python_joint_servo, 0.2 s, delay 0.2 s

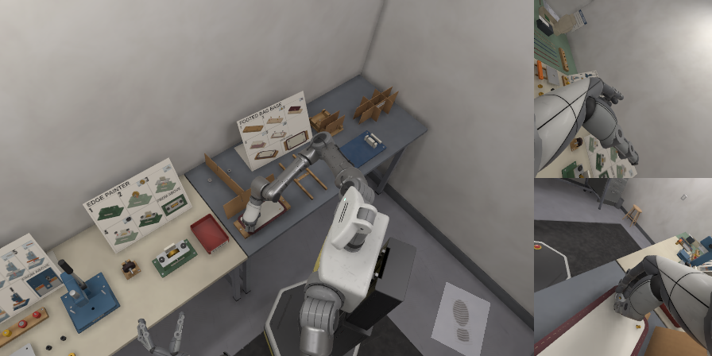R joints 40 59 -69 120 72 -44 -24, 475 -154 46, -1 -2 -100, 5 100 -2, 14, tips 16 35 134, 25 65 135, 7 64 135, -11 46 61. L joints -21 56 29 134 64 -17 103, 507 452 488, 56 -81 17, -82 -57 2, 104, tips 9 10 133, 25 -112 135, 7 -113 135, -11 -113 131. Torso joints 807. Base. Camera 146 596 1735, 19 -51 -84, -91 -41 4
right.servo_j([0.706, 1.025, -1.212, 2.097, 1.257, -0.774, -0.421])
right.gripper.move(0.014)
right.move_thumb(0.016, 0.035, 0.134)
right.move_index(0.025, 0.065, 0.135)
right.move_middle(0.007, 0.064, 0.135)
right.move_ring(-0.011, 0.046, 0.061)
left.servo_j([-0.362, 0.981, 0.508, 2.340, 1.124, -0.303, 1.790])
left.gripper.move(0.104)
left.move_thumb(0.009, 0.010, 0.133)
left.move_index(0.025, -0.112, 0.135)
left.move_middle(0.007, -0.113, 0.135)
left.move_ring(-0.011, -0.113, 0.131)
torso.move(0.807)
base.move(0.000, 0.000, 0.000)

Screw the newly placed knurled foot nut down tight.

right.servo_j([0.265, 0.813, -0.933, 2.223, 0.296, -1.103, 0.658])
right.gripper.move(0.000)
right.move_thumb(0.015, 0.044, 0.131)
right.move_index(0.024, 0.060, 0.133)
right.move_middle(0.007, 0.059, 0.133)
right.move_ring(-0.011, 0.047, 0.060)
left.servo_j([-0.360, 0.981, 0.507, 2.338, 1.123, -0.305, 1.792])
